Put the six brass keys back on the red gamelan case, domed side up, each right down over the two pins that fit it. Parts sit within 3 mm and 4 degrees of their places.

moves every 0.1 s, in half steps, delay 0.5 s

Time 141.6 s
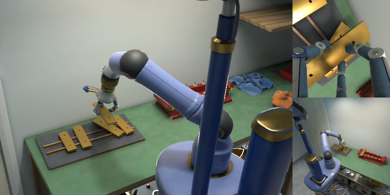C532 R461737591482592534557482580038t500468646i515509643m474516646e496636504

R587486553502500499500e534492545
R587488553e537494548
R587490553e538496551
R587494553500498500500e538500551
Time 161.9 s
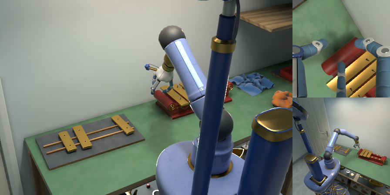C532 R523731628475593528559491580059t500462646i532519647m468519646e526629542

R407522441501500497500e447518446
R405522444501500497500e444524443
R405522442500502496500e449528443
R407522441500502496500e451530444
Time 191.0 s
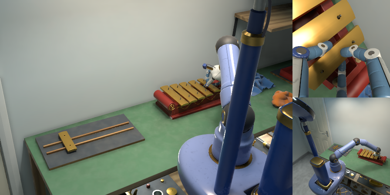C532 R596744670465583543558483580028t500472647i506503638m474517647e589650579

R503498501t500499500i501501500m498500500
R502490499t500498500i502501501m498501500
R500476500t500501499i501500500m500499499
R496456495t500499499i503501500m498500499e488478492
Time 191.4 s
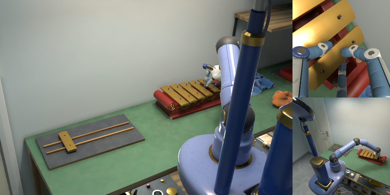C532 R596745670465583543558483579028t500473647i506503638m475518647e589651579

R485446491t500493499i514508504m494502499
R458454476t500493500i519512506m494502500
R429472458i518511506m497500500
R410484449i513508504m500499500
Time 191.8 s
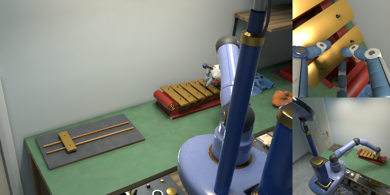C532 R597743670465583544558483579032t500470647i507504639m472519647e589650579

R405492444497500499500
R405494444i504503501m501499500
R404496445497500497500i502502501e445460460
R404498445i502501501e443466461
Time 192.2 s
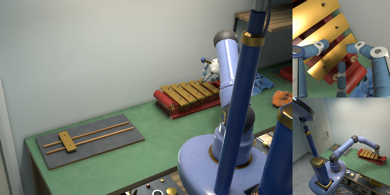C532 R593735668465583544558483579045t500465646i517509642m469520646e585643575

R404498445497498497500e449470460
R404498445496498495500e455474458
R404498445496500495500e456476457
R403498443497500497500e455480458
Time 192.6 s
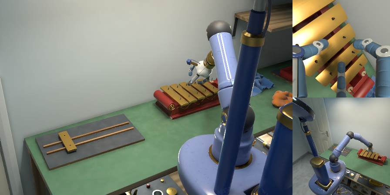C532 R571732655466583544558483579056t500464646i530517646m468519646e575630567

R405498444497500497500
R405500444496500495500
R403498443
R403498443497500497500
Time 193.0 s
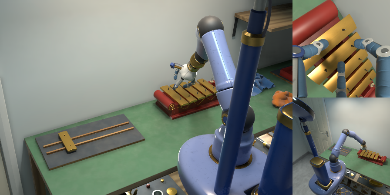C532 R553732644468585542557482580057t500464646i531518647m469518646e564624558

R405500444496500495500
R404500445496500495500
R403500443497502497500
R403504443497502497500
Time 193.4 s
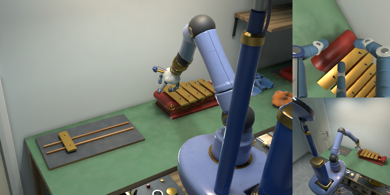C532 R533731632470587540557482580057t500464646i531518647m469518646e554620548

R404508445496500495500e428530437
R405512444496500495500e428536437
R405514444498500496500e436540440
R406518446498500496500
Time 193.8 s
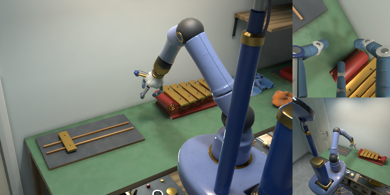C532 R512731620473588539557482580057t500464646i531518647m469518646e543619538

R406518446498500496500
R404518445497500497500
R405518444497500497500
R406518446498500496500
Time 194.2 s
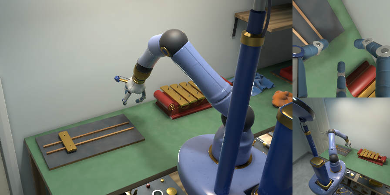C532 R489733606476590536557483580057t500464646i531518647m469518646e528625525

R406516446498500496500
R405518444
R406518446497500499500e470566475
R406518446497500499500
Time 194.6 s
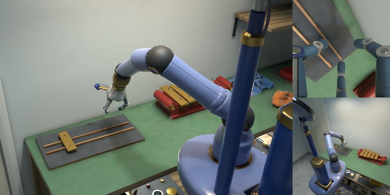C532 R471736596479591535556482581057t500464646i531518647m469518646e517635513

R406518446499500498500
R410522449499500498500
R415526451
R435532464498498501500
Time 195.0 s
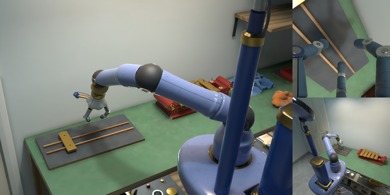C532 R449741583482592533556482581057t500464646i531518647m469518646e509648505

R460534477
R482522492
hold
R498500501
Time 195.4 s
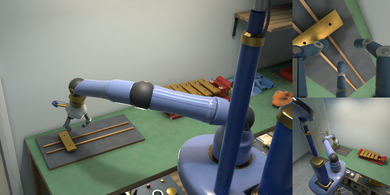C532 R429746571485593533556481580057t500464646i531518647m469518646e504664504

hold
hold
hold
hold
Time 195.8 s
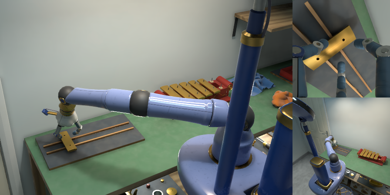C532 R422751567484593532556482581057t500464646i531518647m469518646e502676509

hold
R503500501
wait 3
R496514502
R493530505
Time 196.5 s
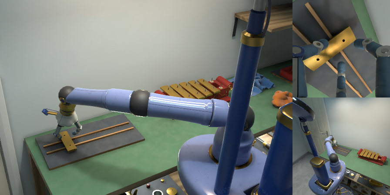C532 R421751567484593532556482581057t500464646i531518647m469518646e502676509

R495536504
R499534503500498500500
R499528498
R499522498
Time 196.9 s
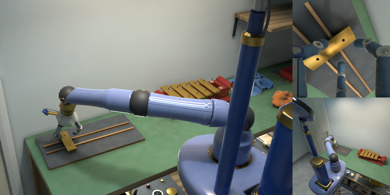C532 R421752567484593532556482581057t500464646i531518647m469518646e502675509

hold
hold
R500500500
Rt500502500i498499500m502499500
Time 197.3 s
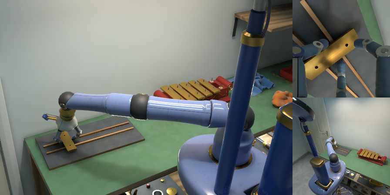C532 R421759567484593532555482581057t500464646i531518647m469518646e502682512

R501500502t500505500i496498500m504498500
hold
Rt500505500i495498500m504498500
Ri495498500m503498500
Rt500499500i495497500
Rt500504499i494497498m505497499
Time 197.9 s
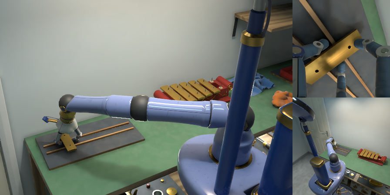C532 R421761567484593532555482582055t500465646i531518647m469518646e503683513

Rt500511496i486492494m513492495
Rt500518494i479488491m520488491
Rt500517493m520487490
Rt500518493i489494496m522485489
Rt500519493i497498500m523483488
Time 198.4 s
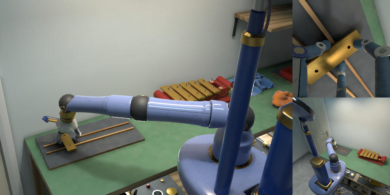C532 R420761567483593532555482582049t500469647i530517647m473516647e503683513

Ri499499502m522483489
Rt500518493m520483489
Rt500517493m519482489
Ri499500501m519481489
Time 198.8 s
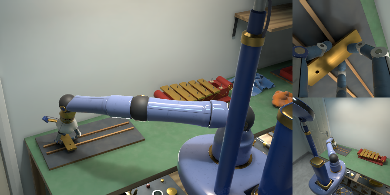C532 R420761567483593532555482581037t500471646i518510642m475516646e503683513

hold
R501502502t499517493i500500501m519479488
R501494502
R501484502t499517493i501501502m518478488
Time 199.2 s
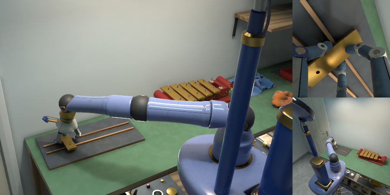C532 R420761567483593532555482581034t500472646i515509642m475516646e503683513

R501472502
R503460501t499518493i503502502m518478488
R514452507
R530446516
R551450529e503432466
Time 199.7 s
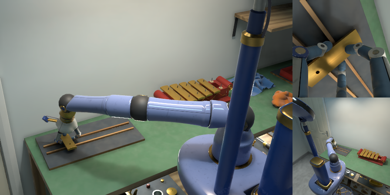C532 R421760567484593532555482581034t500472646i514509642m475516646e503683513

R567460537
R577472546
R583478548
R585480549
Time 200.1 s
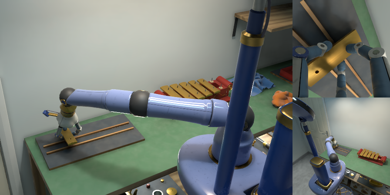C532 R422754568483593532555482582035t500471646i516510644m474515646e502677510

R585480549500502500500
R586480551
R585480549502500499500e521454519
R585480549e522458521
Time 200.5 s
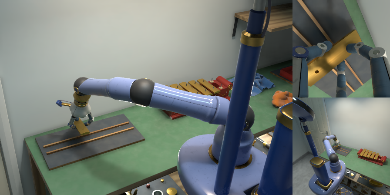C532 R437746577483593532555482582036t500471646i517510644m474515646e504662505

R585480549t499518492m519478487
R583480550
R583482550500500500500
R585480549
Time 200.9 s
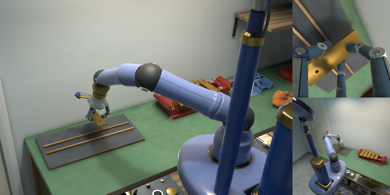C532 R455742588482593532555482581036t500471646i517510644m474515646e509649507

R585480549
R583480550502500499500
R583482548
R585480549e536478539
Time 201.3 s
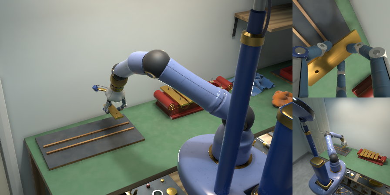C532 R473738599482593533555481582036t500471646i517510644m474515646e514639513

R585482549
R585484549500502500500
R586486551
R585488549502500499500
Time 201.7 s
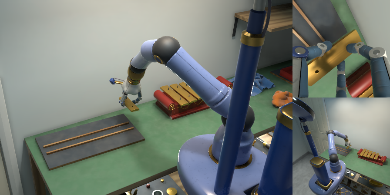C532 R490735609482592534555481582036t500471646i517510644m474515646e522631523

R585492549
R585494549
R586496551500500500500e538502545
R586496551503500501500t499518492i501499500e538504545
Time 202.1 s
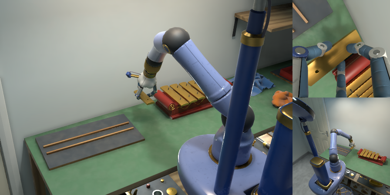C532 R508732620482592534555481581036t500471646i517510644m474515646e531626532

R585496549e540506544
R587496548e542510543
R587496548e542514543
R585496549e541516542
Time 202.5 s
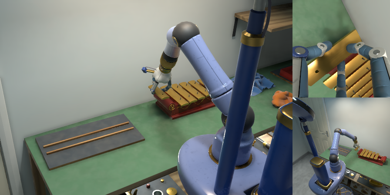C532 R526731631482592535555480581036t500471646i517510644m474515646e540624542

R585496549503500501500e541520542
R585496549
R585496549
R585496549
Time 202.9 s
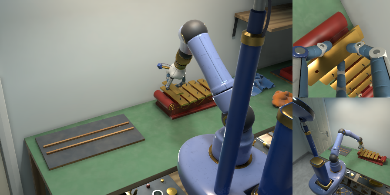C532 R545731642481591536555480581036t500471646i517510644m474515646e549626552

R585496549502500499500
R585496549
R585496549
R585496549
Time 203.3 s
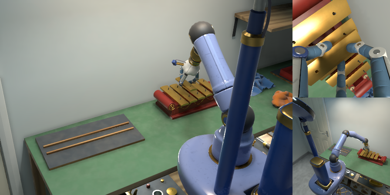C532 R561731651480591536555480581036t500471646i518510644m474515646e557630561

R584498547
R578500543
R570502538503500501500
R557506533
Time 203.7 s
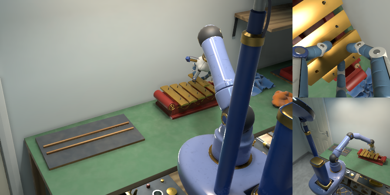C532 R579731662480591537555479581036t500471646i518510644m474515646e568637570

R543510526502500499500t499518493i500501501
R528516516
R517520510
R509514505
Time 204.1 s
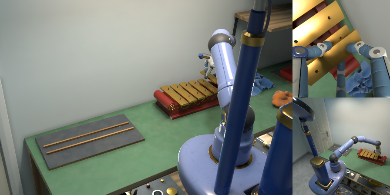C532 R598732674480591536555480581036t500471646i518510644m474515646e580648578

hold
hold
hold
hold
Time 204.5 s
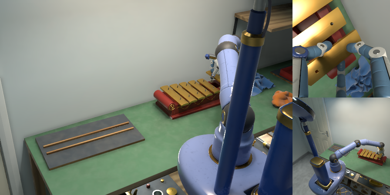C532 R606735679480591537555479581037t500471646i518510644m474515646e590658581

R503508501501496497500
R503520501501494497500
R503516501
hold
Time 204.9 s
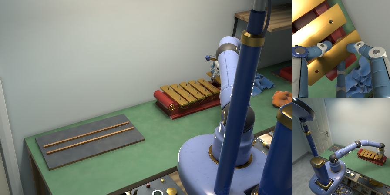C532 R607737679480591537555479581037t500471646i518510645m474515646e591660582

hold
hold
hold
R500500500500498500500
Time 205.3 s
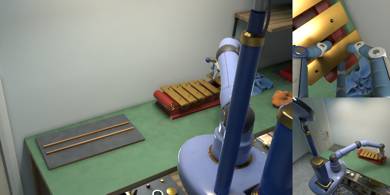C532 R607740680480591537553478582037t500471646i518510645m474515646e591662582

R498504501
R499506498
R499508498
R500508500
R500506500
R499506498
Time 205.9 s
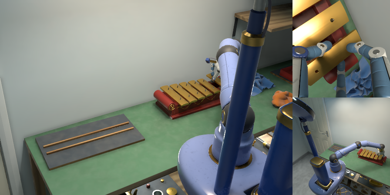C532 R607740680480590537552478582037t500471646i518510645m474515646e592663583

R499508498
R499508498
R500510500
R500512500
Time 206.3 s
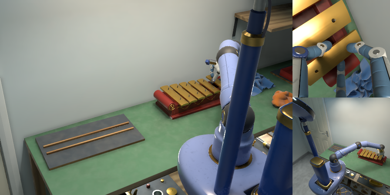C532 R607743680479590537552478583037t500471646i518510645m474514646e592664583

R500498500
hold
hold
hold
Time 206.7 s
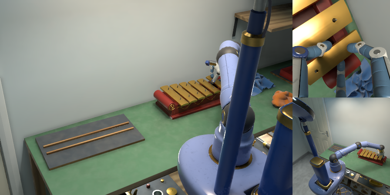C532 R607744680479590538552477582037t500471646i518511644m474514646e592664583

hold
hold
R499498498t499515494i499499500m518486491
Rt500506498m506493497
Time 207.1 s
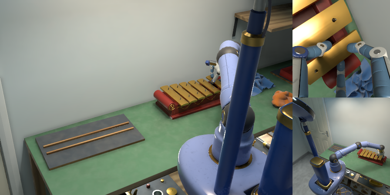C532 R607744680479590538552477582037t500471646i518510644m474514646e592664583

R500498500t500499500i501500500m499500500
R500494500t500499500i501500500
R500486500t500499500i502501500m499500500
R499474498t500499500
R500454500t500494500i510506501m495503500
R501434497t500489500i515509502m490506500
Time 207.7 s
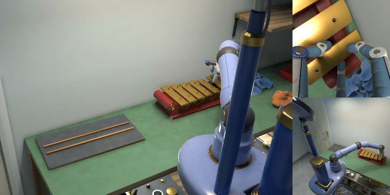C532 R607743680479590538552478582038t500471646i518511644m474515646e592664583

R507424486t500484500i519511502m486509500
R516422470t500482500i519511501m484510500
R529440449t500482500i518511500m484510500
R537460433t500482500i518510500m484510500
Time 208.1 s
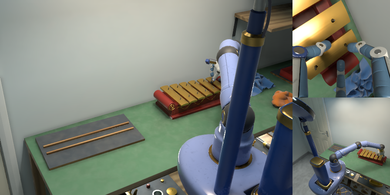C532 R607741680480590537552478583040t500469646i519511644m473515646e592663583

R540474423t500482500i517510500m484510500
R542480422t500483500i517510500m484510500e498438464
R539486428t500481500i517510500m484509500
R534490441t500490501
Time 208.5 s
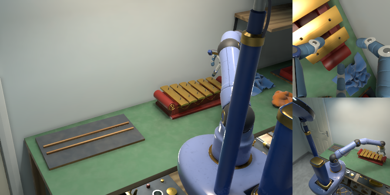C532 R609726677480590538552477582075t500453647i537522647m460523647e591652579

R520494464t500494500
Rt500497500i502501500
Rt500498499
hold
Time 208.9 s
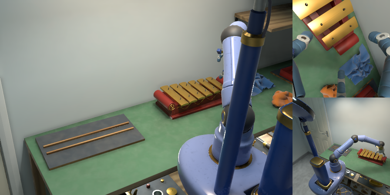C532 R617719662479590538552477582121t500431647i559534647m440535647e591636571

hold
R500498500
hold
hold
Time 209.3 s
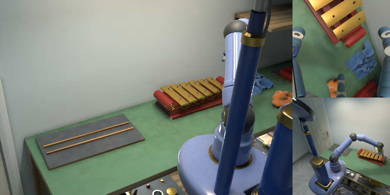C532 R622717654479590538552477582142t500419647i571541647m429541647e591630567

R500500500
hold
hold
hold
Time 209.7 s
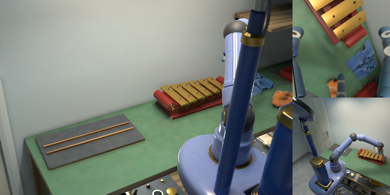C532 R622717654480591537552478583142t500418646i571541647m429541647e591630567

hold
hold
hold
hold
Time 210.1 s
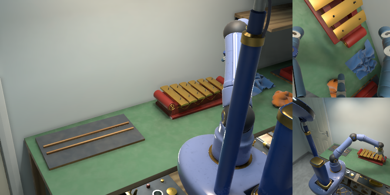C532 R622717654480591537552478583142t500418646i571541647m429541647e591630567

done
